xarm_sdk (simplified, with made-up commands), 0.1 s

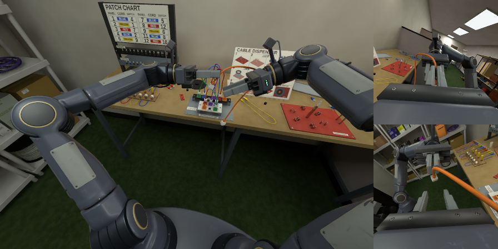R 468 -24 331, -15 88 -45, 95 0 -31, 40. L 483 20 379, 3 -99 10, -95 1 31, 4. Base. Camera 51 18 594, 66 15 -73, 22 -97 0
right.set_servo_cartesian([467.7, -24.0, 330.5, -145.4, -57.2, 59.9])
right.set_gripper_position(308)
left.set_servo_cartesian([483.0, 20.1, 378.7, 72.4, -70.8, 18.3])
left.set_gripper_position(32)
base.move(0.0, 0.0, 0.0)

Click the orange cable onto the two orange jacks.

right.set_servo_cartesian([467.7, -23.9, 330.5, -145.4, -57.2, 59.9])
left.set_servo_cartesian([483.0, 20.0, 378.7, 72.3, -70.8, 18.4])
left.set_gripper_position(0)
base.move(0.1, 0.0, 0.0)
